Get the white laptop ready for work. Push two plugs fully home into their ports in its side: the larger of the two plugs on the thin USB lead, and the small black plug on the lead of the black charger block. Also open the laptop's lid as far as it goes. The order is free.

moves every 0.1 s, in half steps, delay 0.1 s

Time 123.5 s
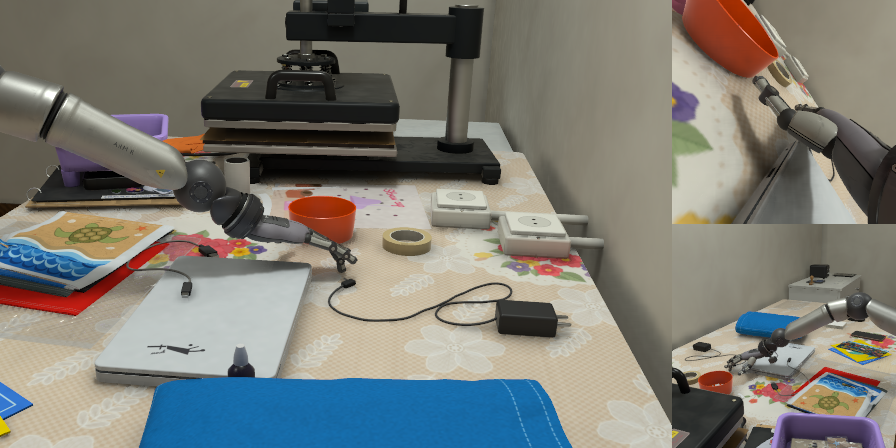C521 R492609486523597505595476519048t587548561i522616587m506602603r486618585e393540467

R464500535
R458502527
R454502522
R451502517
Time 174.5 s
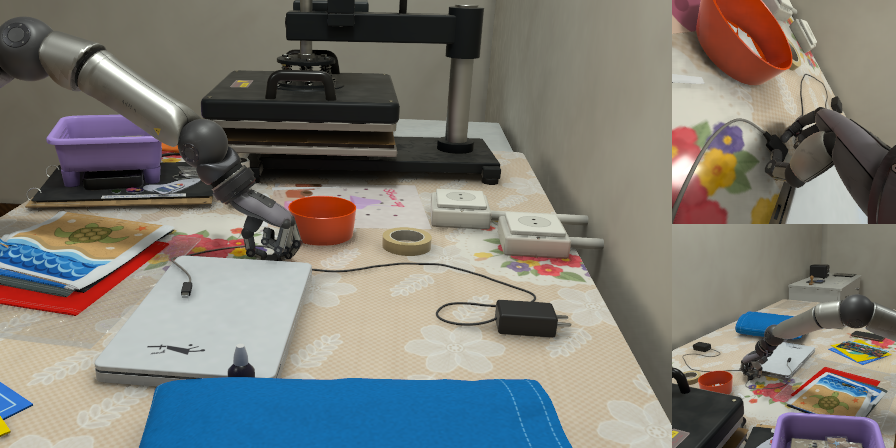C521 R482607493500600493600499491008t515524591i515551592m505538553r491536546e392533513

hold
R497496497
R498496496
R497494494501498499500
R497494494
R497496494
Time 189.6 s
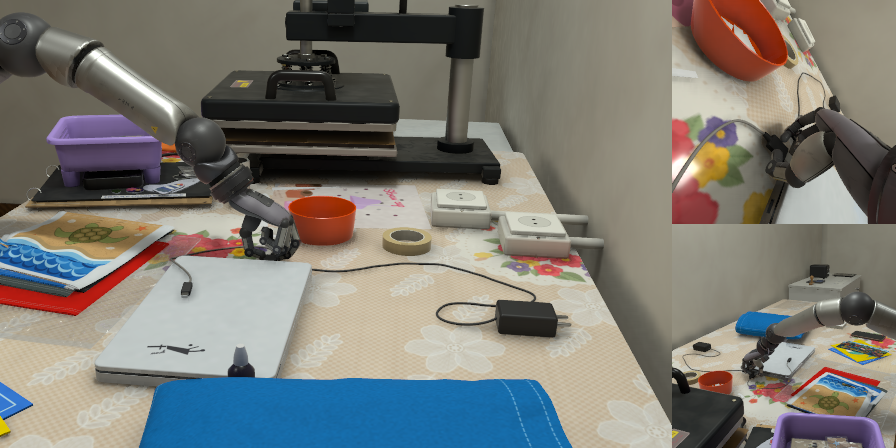C521 R481606491500600492600499491008t514524591i515551593m505538553r491536546e392531511

R497500500
R499498499
hold
R498496496
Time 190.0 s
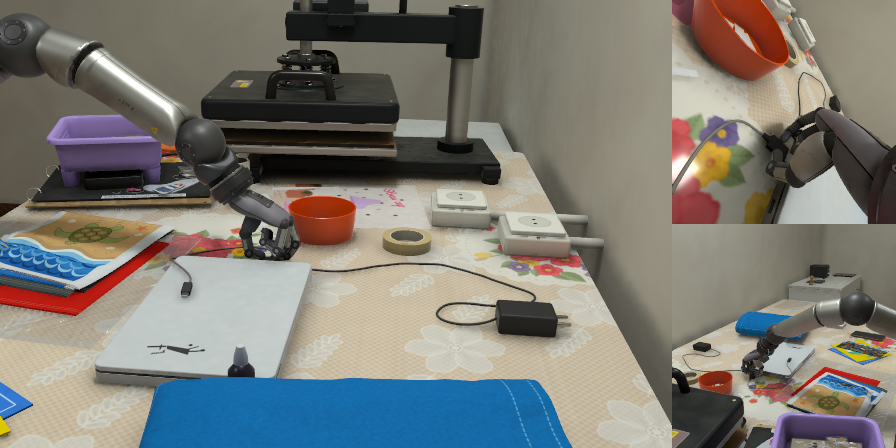C521 R481606491500600492600499491008t514524591i515551593m505538553r491536546e392532511

R497498497
R497502500
hold
R499502501
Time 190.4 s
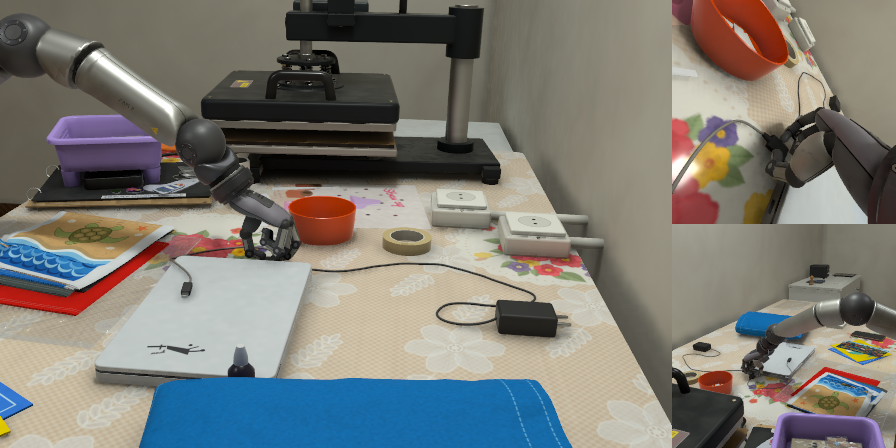C521 R481606491501600492600499491008t514524591i515551593m505538553r491536546e392532511

R500500503
R499498504
R499496501
hold
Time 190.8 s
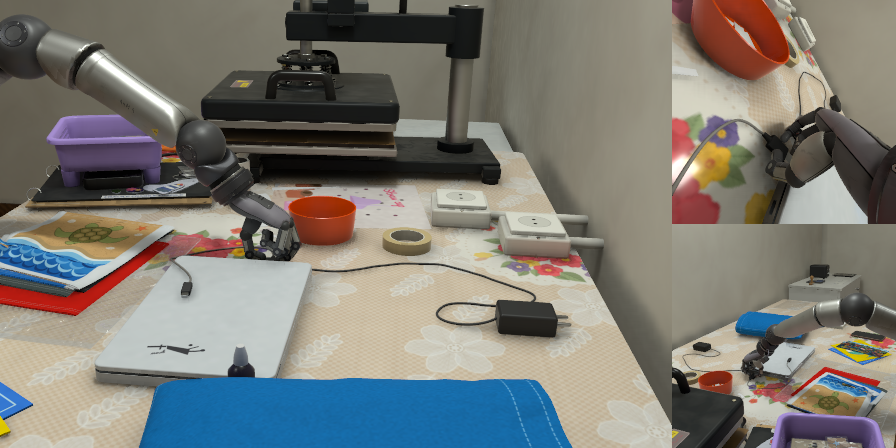C521 R482606491500600492600499491008t514524591i515551593m505538553r491536546e392532511

R499496499
R497498497
R498498496
hold
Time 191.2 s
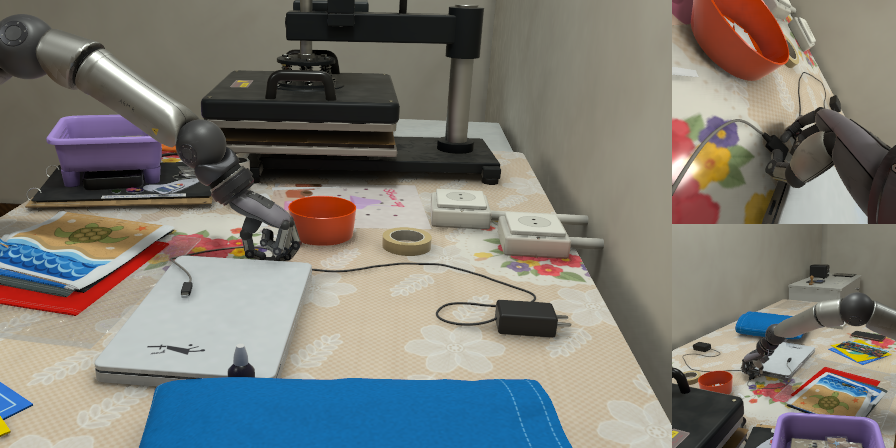C521 R482606491500600492600499491008t514524591i515551593m505538553r491536546e392532511

R498498496
hold
R500500500
R501498501
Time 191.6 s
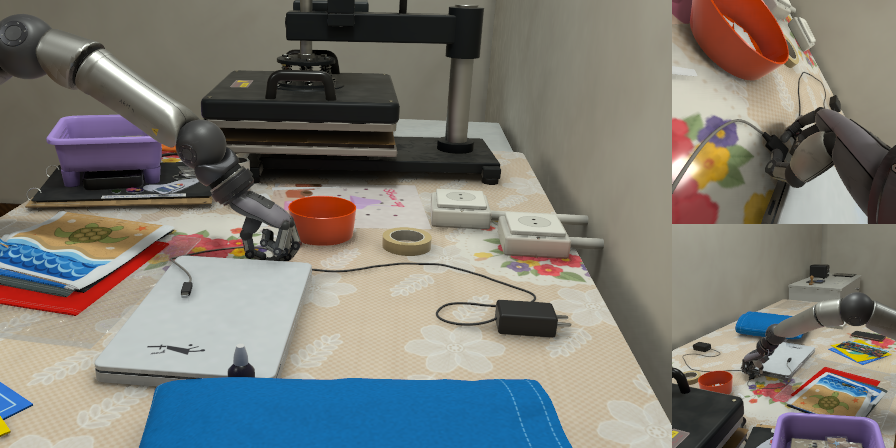C521 R482606491501600492600499491008t515524591i515551593m505538553r491536546e392532511

R500496500
hold
R499496499
R497496497
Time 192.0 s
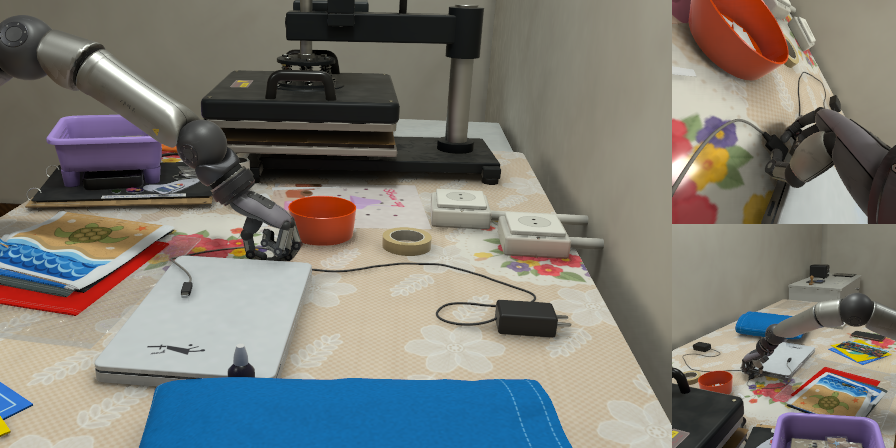C521 R482606491500600492600499491008t515524591i515551593m505538553r491536546e392532511

hold
R499496499
R500496500
hold
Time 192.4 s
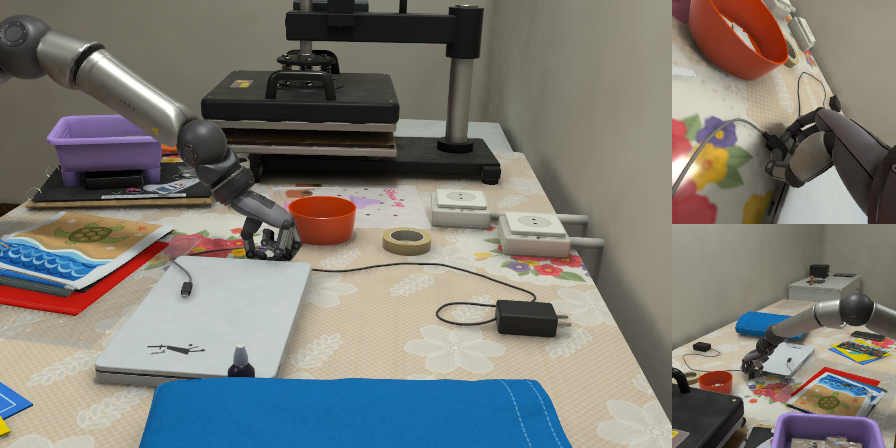C521 R482606491500600492600499491008t515524591i515551593m505538553r491536546e392532511

hold
R499496499
hold
hold
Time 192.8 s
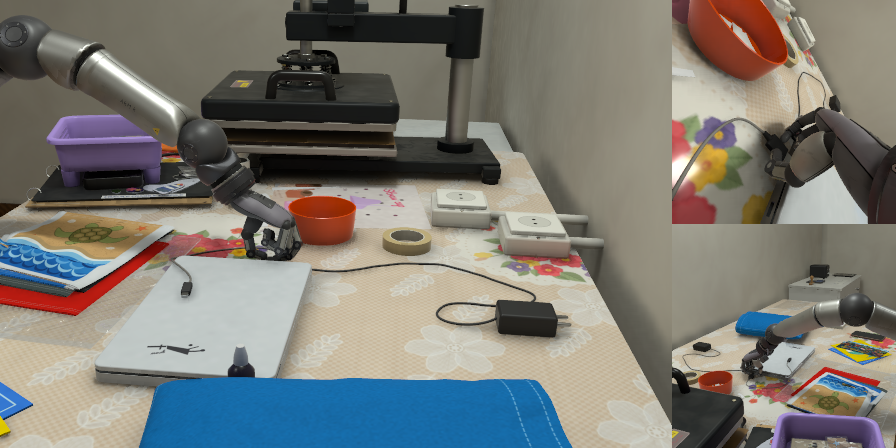C521 R482606491500600492600499491008t515524591i515551593m505538553r491536546e392532511

R497494500
hold
hold
R497496500
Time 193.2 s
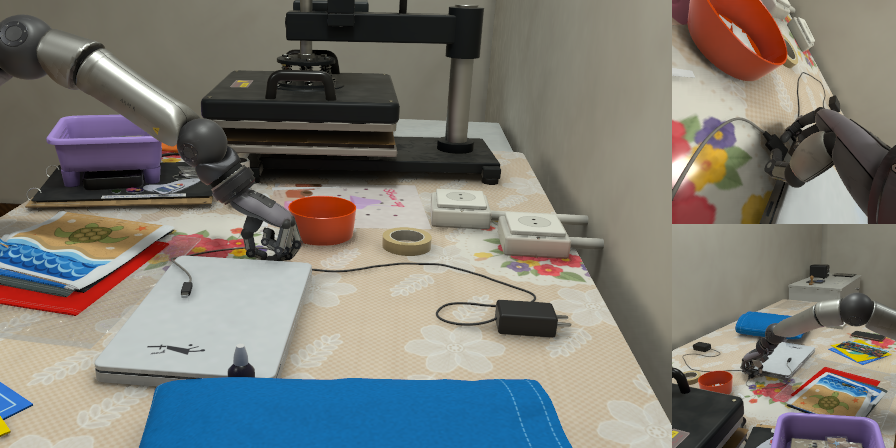C521 R482606491501600492600499491008t515524591i515551593m505538553r491536546e392532511

R496498499
hold
R496496499
R496494502
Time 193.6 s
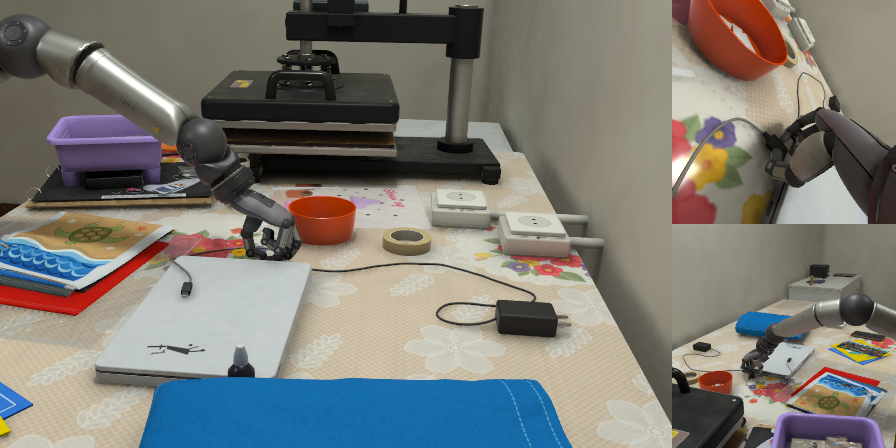C521 R482606491501600492600499491008t515524591i515551593m505538553r491536546e392532511

R496496502
R494496503
R493500504
R496500504
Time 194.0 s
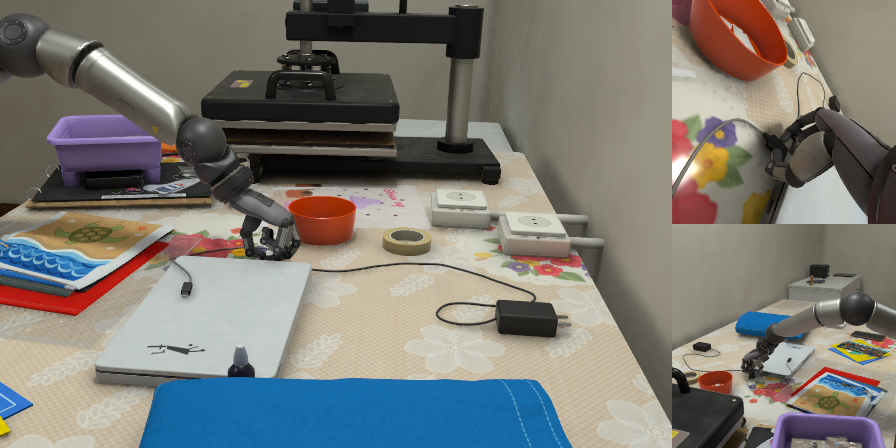C521 R481606491500600492600499491008t514524591i515551593m505538553r491536546e392532511

R499500504
R499496504
hold
R497496500
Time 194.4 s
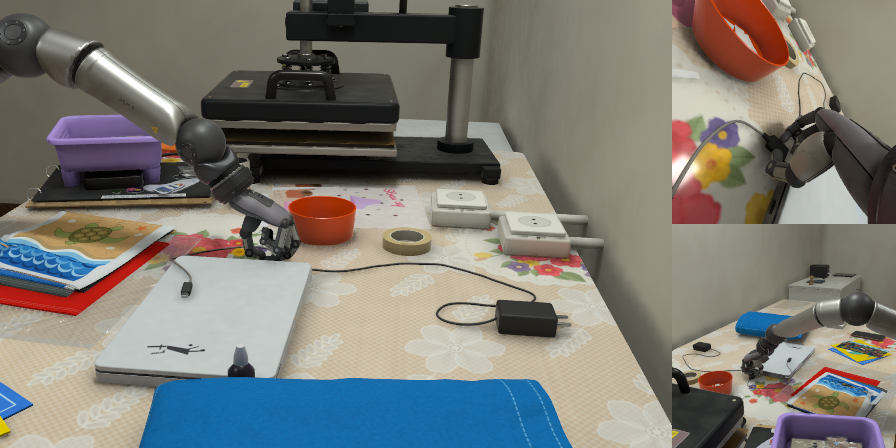C521 R481606492500600492600499491008t514524591i515551593m505538553r491536546e392532512

Rt502512494i502487491
R497498497
R498498496
hold
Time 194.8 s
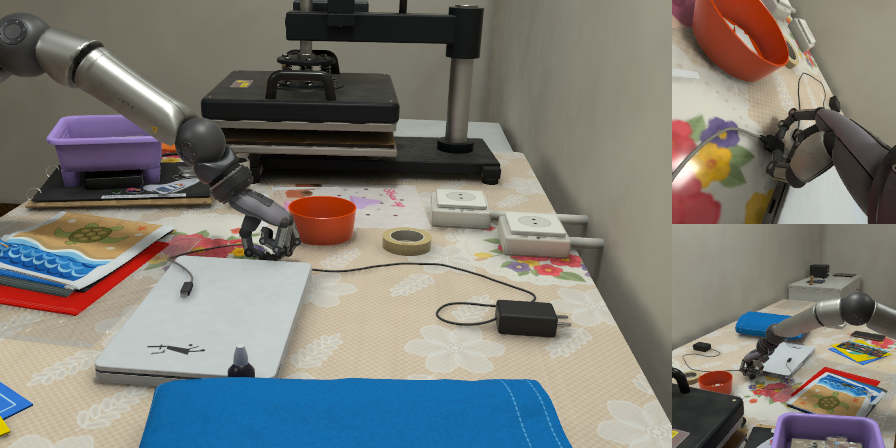C521 R481606491500600492600499491007t513524591i524549592m505538553r491536546e392532512

Rt505513494i494488492
R497496497
R497496497
Rt503514492i502489493
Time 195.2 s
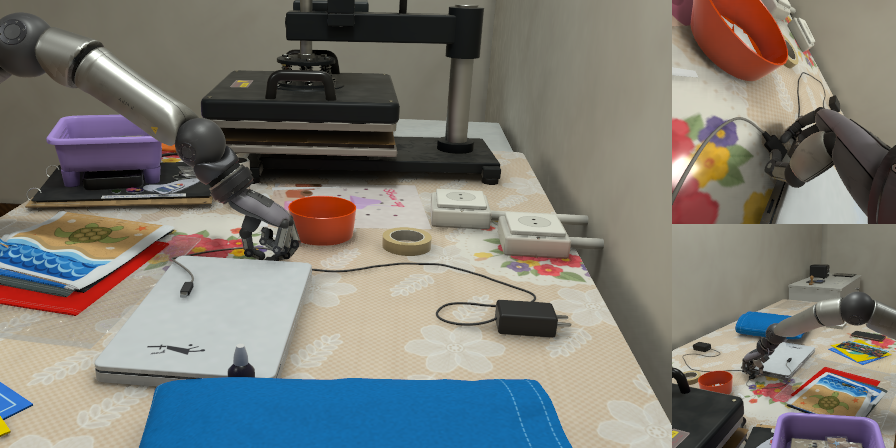C521 R481606491500600492600499491008t516523592i515550592m505538553r491536546e392531511

R497498497
R498498496
hold
R498498496
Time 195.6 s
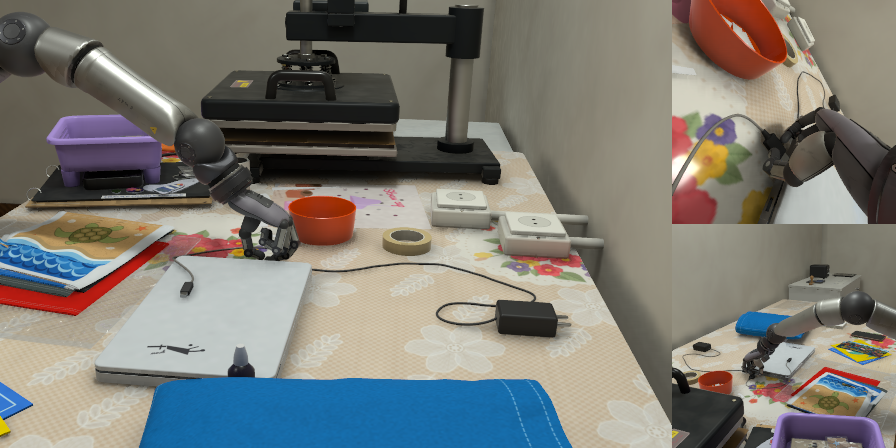C521 R481606490500600492600499491008t518523592i515550591m505538553r491536546e392531511

hold
R497498494
hold
Rt498514492i502489494
R497498497
hold
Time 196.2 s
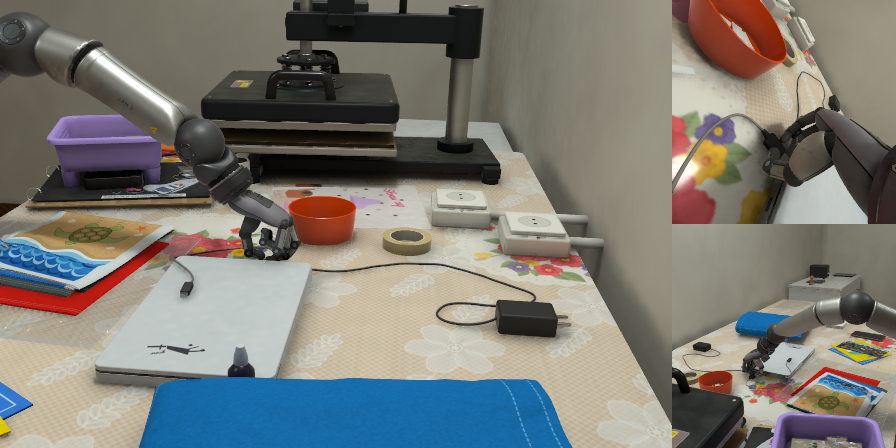C521 R481606490501600492600499491008t518523592i515549591m505538553r491536546e392531510

hold
R497498500
R499498501
R500500500
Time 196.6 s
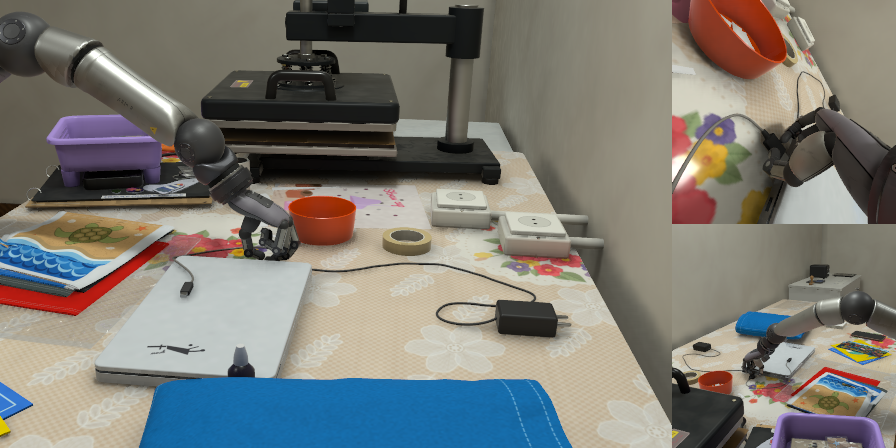C521 R481606490501600492600499491008t518523592i515550592m505538553r491536546e392531511

R500498503
R499494504
R497494503
R496496504
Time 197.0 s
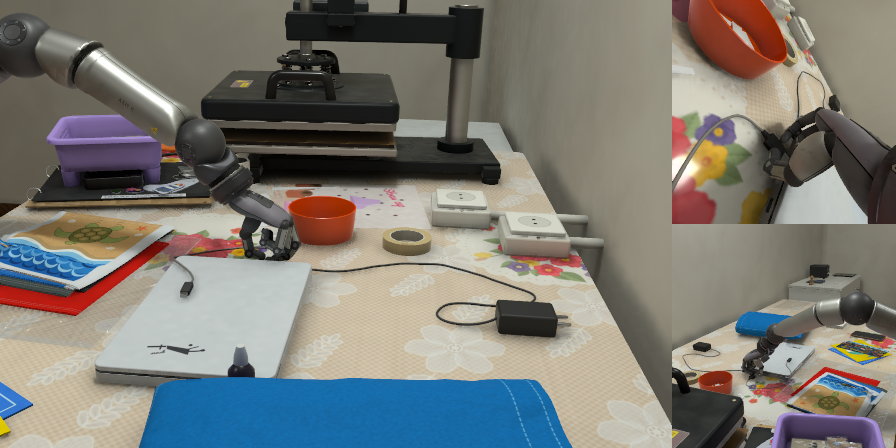C521 R481606490500600492600499491008t517523592i515550592m505538553r491536546e392532511

R494498506
R496498504
R496498502
hold
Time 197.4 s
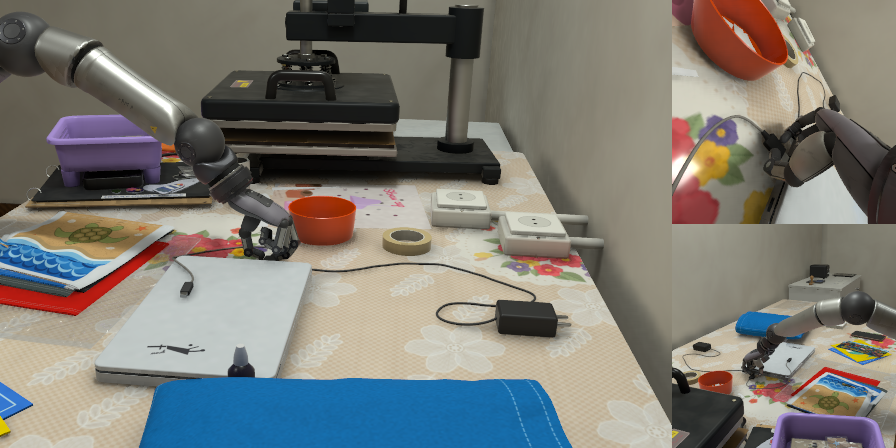C521 R481606491500600492600499491008t517524592i515550592m505538553r491536546e392531511

R497498497
hold
hold
hold
hold
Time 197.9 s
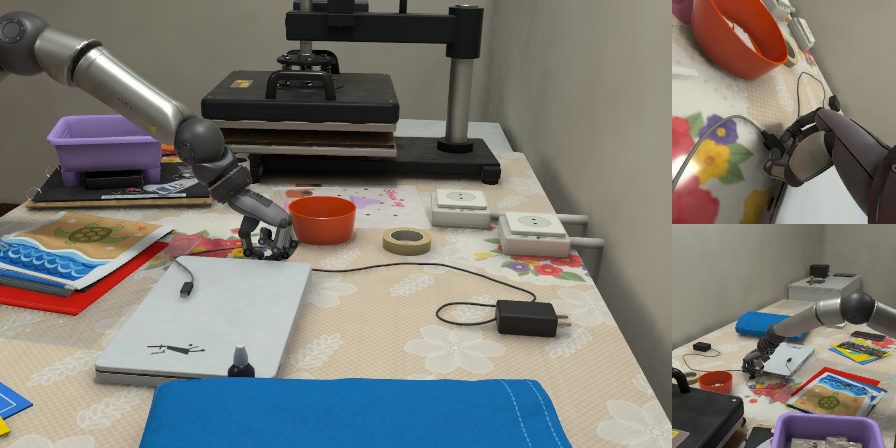C521 R481606491501600492600499491008t517524592i515550592m505538553r491536546e392531511

R499498507t498514492
R500498511
R503498517
R503498517
R503498514
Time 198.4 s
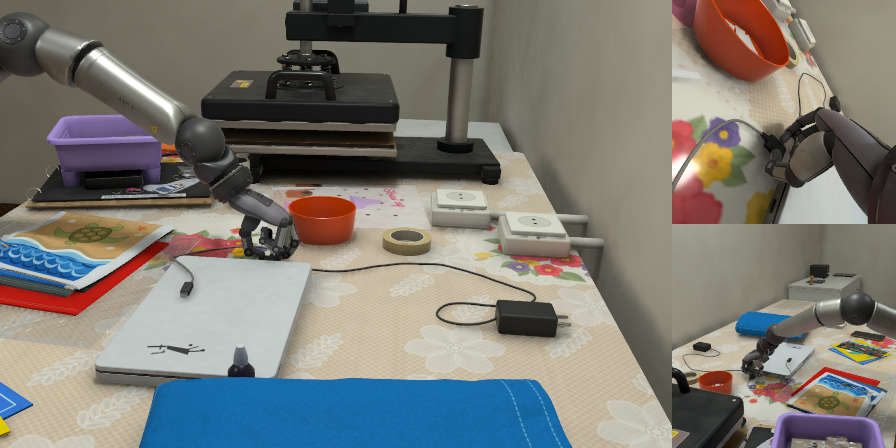C521 R481606492500600492600499491008t515524592i515551592m505538553r491536546e392532512

R502502510
hold
hold
hold
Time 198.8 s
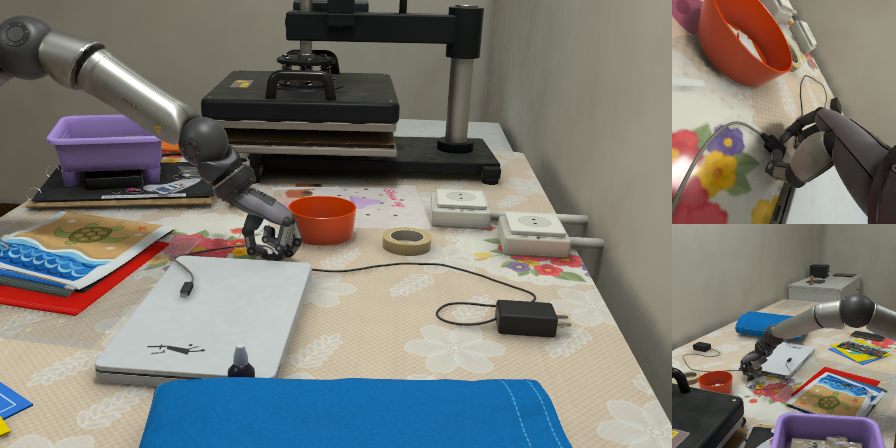C521 R482606494500600492600499491008t514524591i515551593m505538553r491536546e392533513

R499498501
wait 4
R499498499
hold
hold
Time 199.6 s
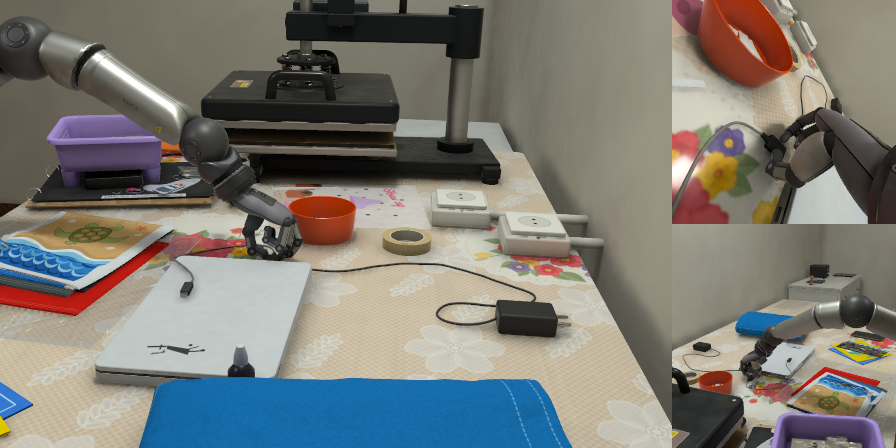C521 R482606494500600492600499491008t514524591i515551593m505538553r491536546e392533513

R499498499
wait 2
Rt500507497i501493497
Rt500500501i500499500
Rt500498500i500502500
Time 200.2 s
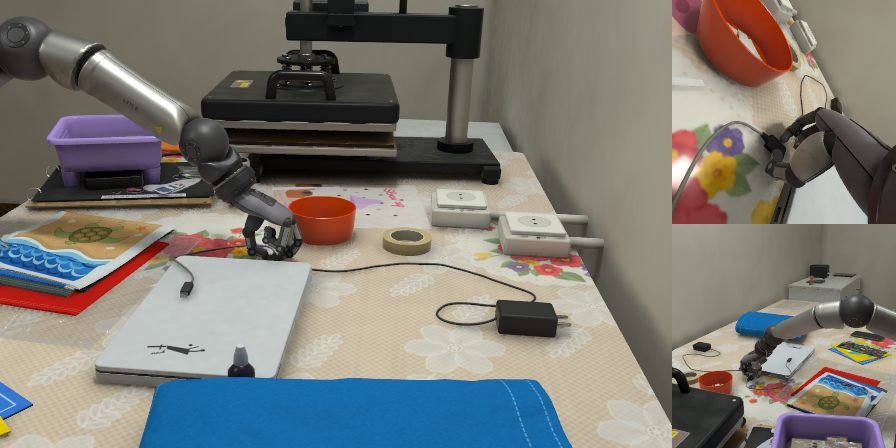C521 R482606494501600492600499491008t514524591i515551593m505538553r491536546e392533513

Rt500497500i500503500
Rt500496499i500506499
Rt500496499i499508499m500499504r500499504
Rt500498499i499506499m500498506r501498505
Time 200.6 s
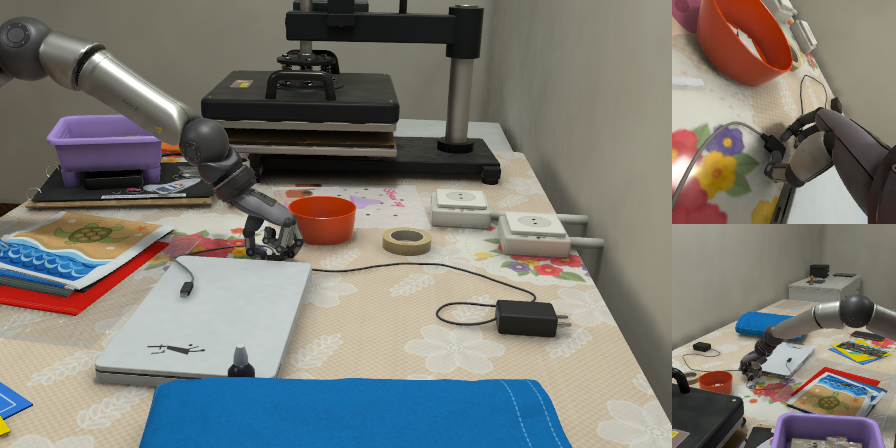C521 R482606493500600492600499491013t514521591i515555592m505538553r491536546e392533513

Rm500499506r501498506
Rm500500505r500499505
Rm500501504r500500504
hold
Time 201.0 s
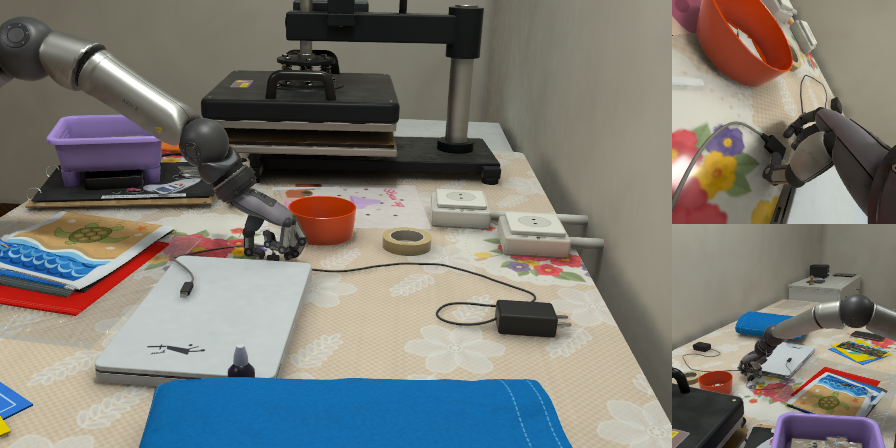C521 R482606494500600492600499491016t514519590i514560592m505536560r492534553e392533513

hold
hold
R497498500500496500500
R497498500500494500500
R499498499500494500500
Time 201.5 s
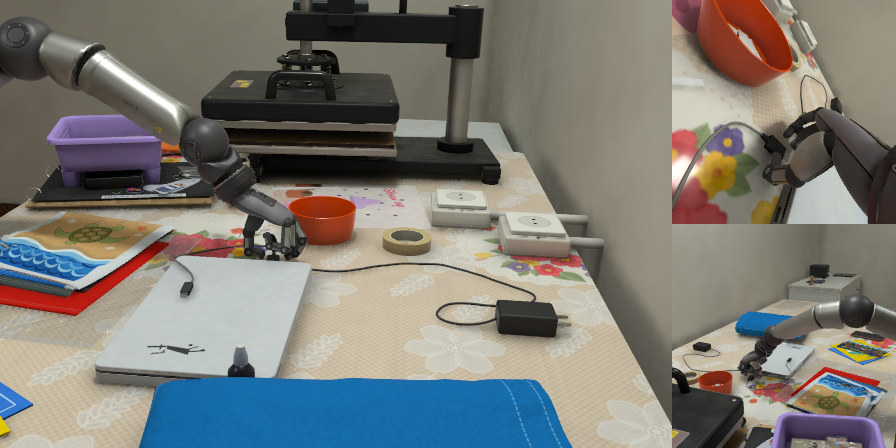C521 R482606494500600492600499491016t514519590i514560592m505537562r492534555e392533513

R497498497500494500500
R497498497500494500500
R497498497500494500500
R497498500499492499500
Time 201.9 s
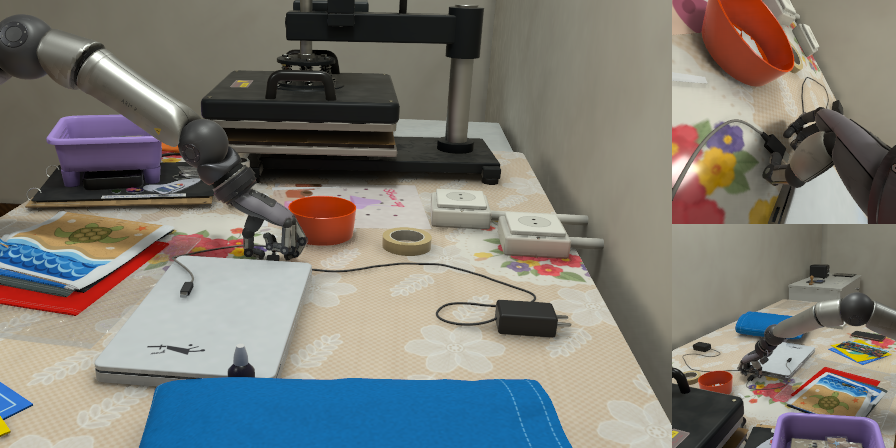C521 R482606493501600492600499495016t514519590i514560592m505537562r492534555e392532511

R497498500
R497498497499492499500
hold
R497500497500494500500
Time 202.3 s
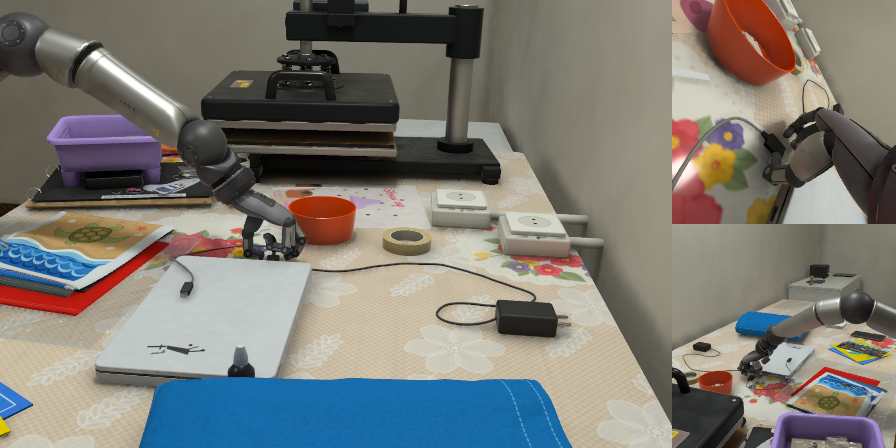C521 R482606493501600492600498498016t514519590i514560592m505537562r492534555e392531509

R497502500
R497504500500496500500
R497504500
hold
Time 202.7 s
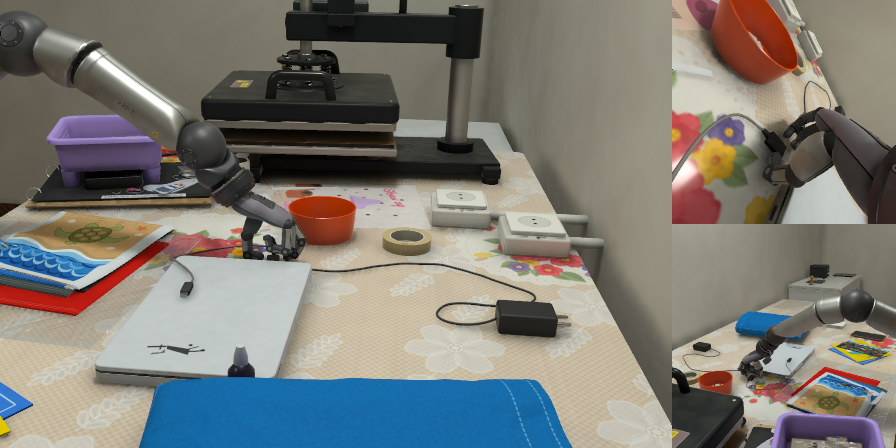C521 R482607493501600492600499501016t514519590i514560592m505537562r492534555e392531508

hold
hold
hold
Rt500505500i500495500
hold
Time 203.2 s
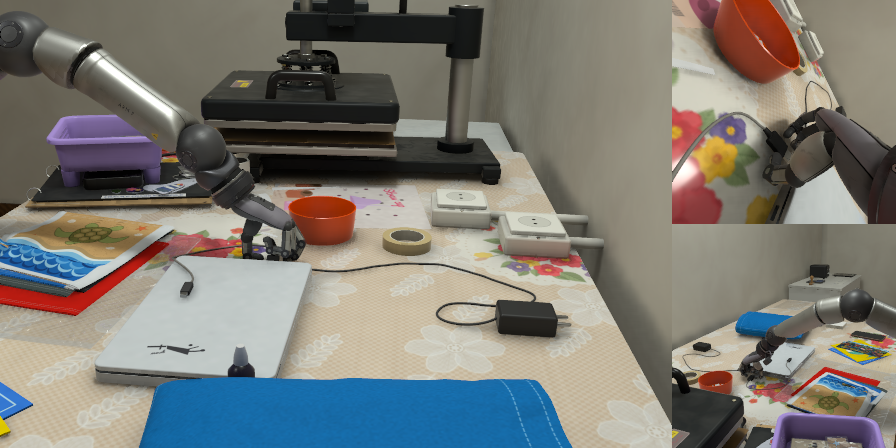C521 R482608493502600492600499502016t514519590i514560592m505537562r492534555e393531507

Ri500495500
Ri500495500
Rt500501500i500495500
Ri500499500
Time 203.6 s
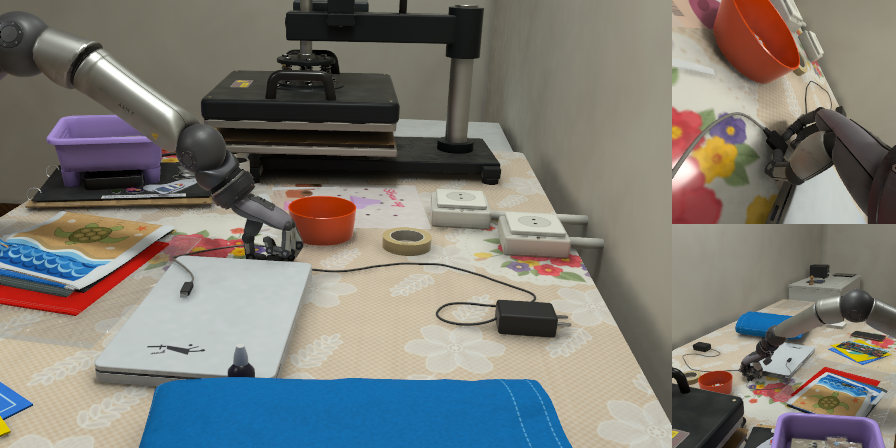C521 R482608493502600492600499502009t514524591i515553592m505537562r492534555e393531507

Rt500503498i501496497m500500499
Rt501508496i502491495m500500497r500500498
Rt502512494i503487492
Rm500500497r500500497
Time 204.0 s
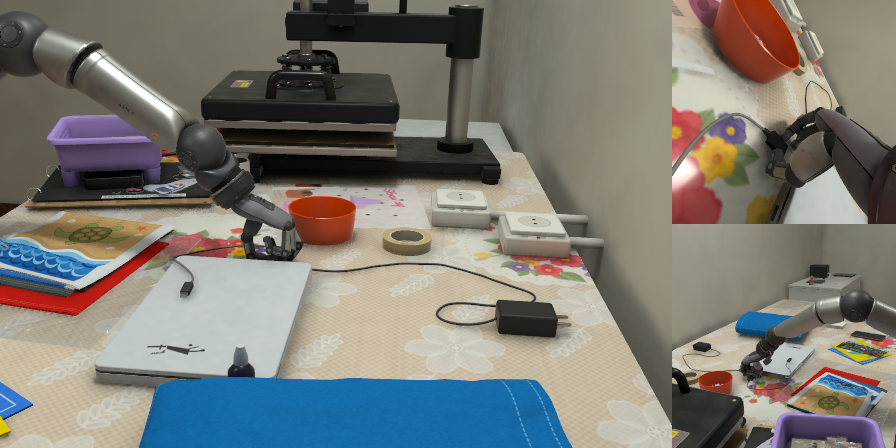C521 R482608493502600492600499502007t514525590i515552591m505537560r492534554e393531507

Rt501514494i501486493m500500497
Ri500486493r500500498
Rt501514494m500500497r500500498
Rr500500498
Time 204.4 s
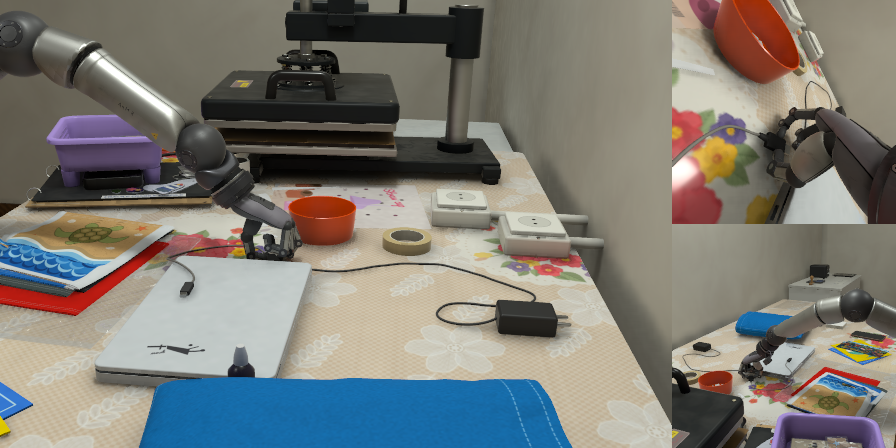C521 R482607493502600492600499502006t513525590i521551592m505537557r492534551e393531507

hold
Rt504514493m500500498r500500498
hold
hold
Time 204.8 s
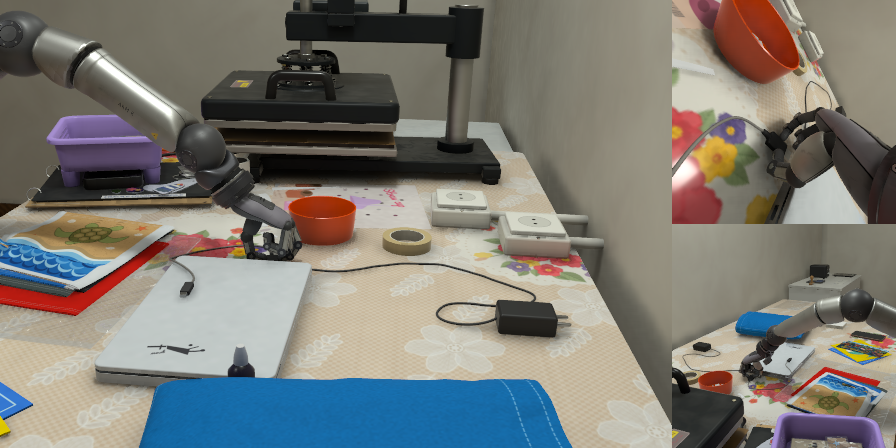C521 R482607493502600492600499502007t514525590i518551592m505537554r492534549e393531507

R500496500501502499500i500486491m500501498r500501499
R499494499500506500500
R499494499500512500500
R497494497499516499500
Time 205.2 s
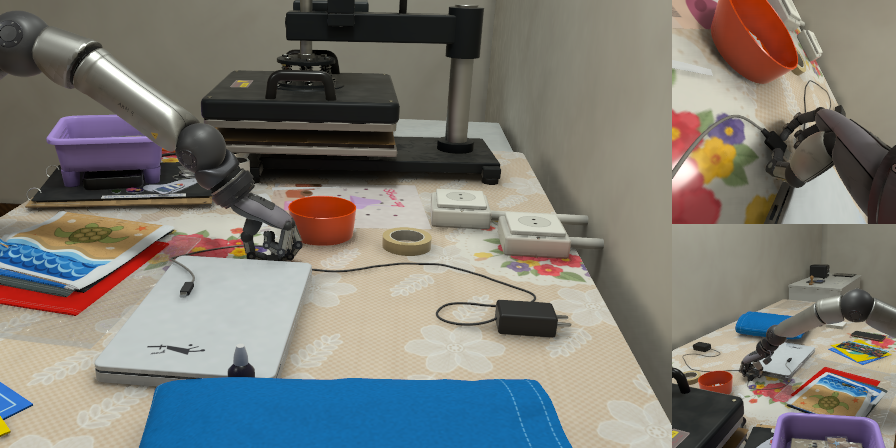C521 R482607492501600492600499500007t515525590i518551592m505538552r492535548e392531507

R497496497499518499500t503514493r500501499
R497498494500518500500
R498498496500518500500
R498496496500518500500
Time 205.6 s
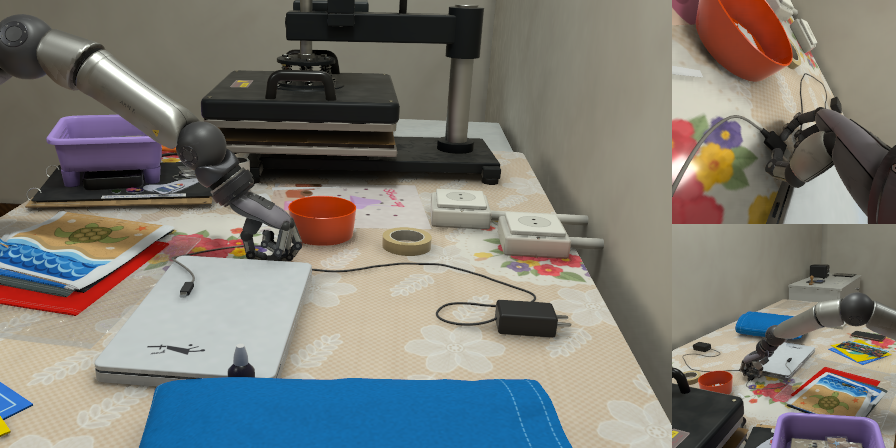C521 R482607492501600492600498491007t515525591i518551592m505538552r492536547e392532511

R498498496500518500500
R497496497500516500500
R499498499
hold
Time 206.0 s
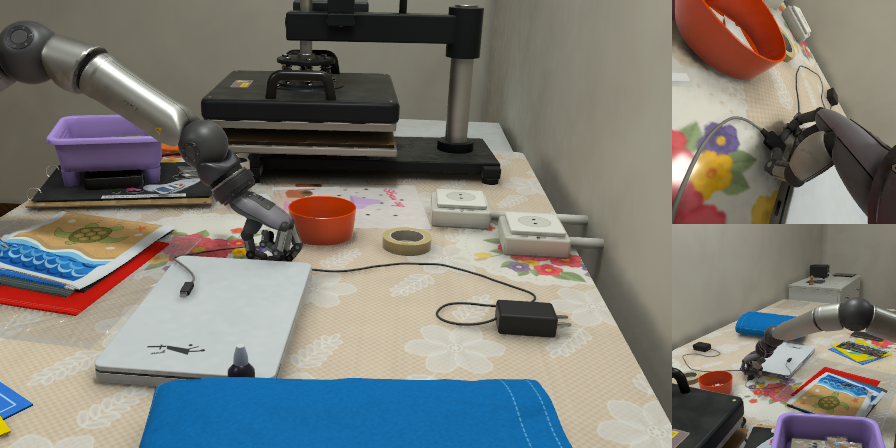C521 R482607491500600492598499482007t516525591i518551592m505538552r492536547e392534515

hold
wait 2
R497496500499498499500
R496496499499496499500
R496494496499494499500
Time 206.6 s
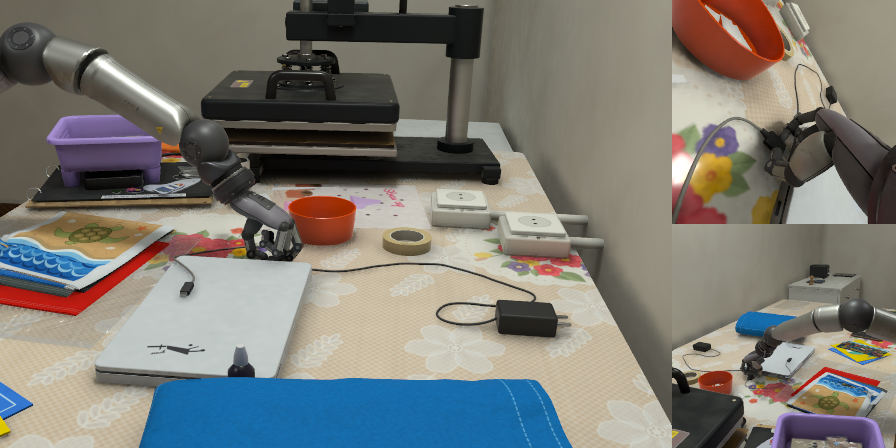C521 R482607491500600491598498481007t516525591i518551592m505538552r492536547e392535516

R496494496500494500500
R496494496
hold
hold
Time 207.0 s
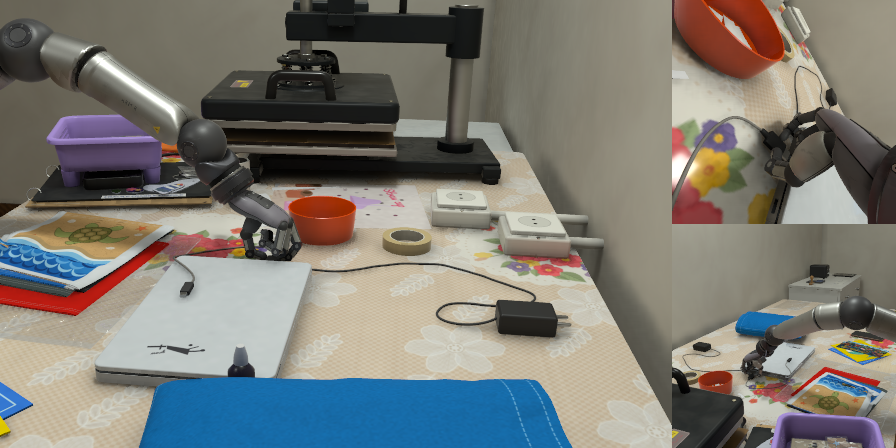C521 R481606491500600491599498483007t516525591i518551592m505538552r492536547e392534514

Rt503515493
hold
hold
R499496499
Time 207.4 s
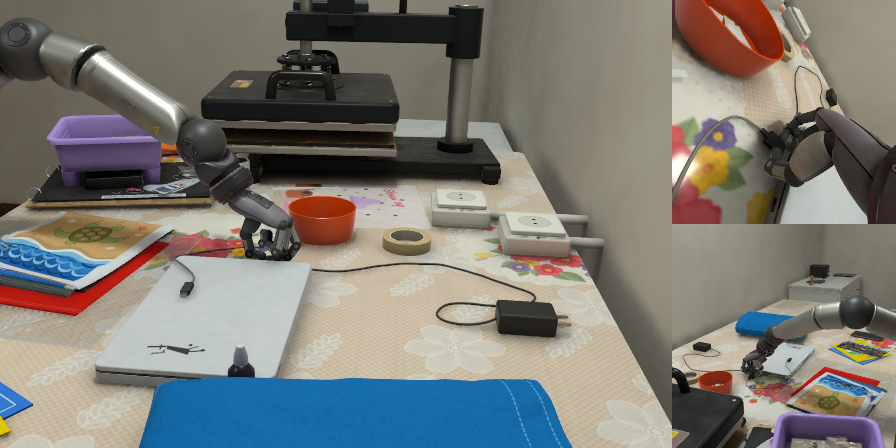C521 R481606490500600491599498484007t517525591i518551592m505538552r492536547e392533514

hold
R498496496
hold
R497498494
